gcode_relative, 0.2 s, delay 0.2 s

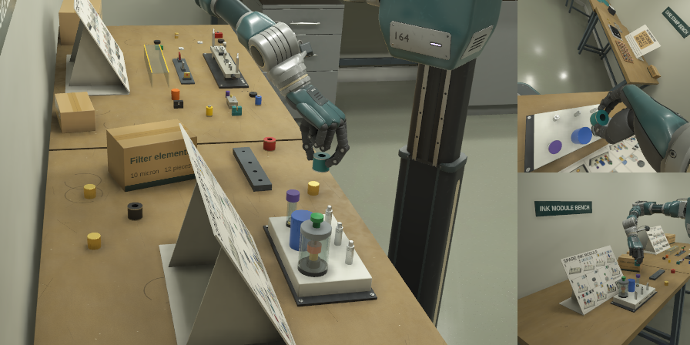R 384 -18 223, 0 0 -100, -16 99 0, 25, tips 15 26 124, 24 67 125, 6 66 125, -10 42 56, -22 41 51. Base. Camera 1503 671 803, -72 -54 -43, -61 79 5

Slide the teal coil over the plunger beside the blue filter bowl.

G91 G1 X-5.3 Y9.5 Z-31.0 A0.0 B0.0 C0.0 S10.1
